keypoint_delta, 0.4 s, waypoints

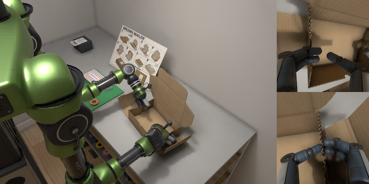R 175 1005 743, 62 71 33, 47 0 -88, 0, tips 0 -8 128, 12 7 130, -12 8 131. L 39 974 912, 26 95 -18, 50 -30 -81, 12, tips 0 17 129, 12 -11 127, -12 -14 130. Base. Camera 1839, 0 68 73, 100 0 0

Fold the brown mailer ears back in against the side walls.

R501501501494501510505501489t500493500i500508500m500508499 L501509503503496488495502501t500500500i500489507m500494504 B500500500
